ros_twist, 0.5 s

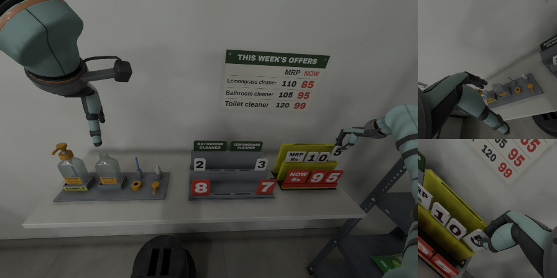R 358 -763 169, 5 6 -100, 93 -38 3, 0, tips 13 32 104, 18 45 105, 3 45 105. L 498 9 338, 0 0 -100, -100 0 0, 81, tips 13 10 103, 18 -89 104, 3 -90 105. Base. Camera 141 -46 507, 74 -42 -53, -46 -88 6

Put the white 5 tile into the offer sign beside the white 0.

right_twist: {linear: {x: -0.001, y: 0.000, z: -0.019}, angular: {x: 0.02, y: 0.01, z: 0.04}}
right_gripper: {position: 0.000}
right_thumb: {thumb_x: 0.000, thumb_y: 0.000, thumb_z: 0.000}
right_index: {index_x: 0.000, index_y: 0.000, index_z: 0.000}
right_middle: {middle_x: 0.000, middle_y: 0.000, middle_z: 0.000}
left_twist: {linear: {x: 0.000, y: 0.000, z: 0.000}, angular: {x: 0.00, y: 0.00, z: 0.00}}
left_gripper: {position: 0.081}
left_thumb: {thumb_x: 0.000, thumb_y: 0.000, thumb_z: 0.000}
left_index: {index_x: 0.000, index_y: 0.000, index_z: 0.000}
left_middle: {middle_x: 0.000, middle_y: 0.000, middle_z: 0.000}
cmd_vel: {linear: {x: 0.000, y: 0.000}, angular: {z: 0.000}}
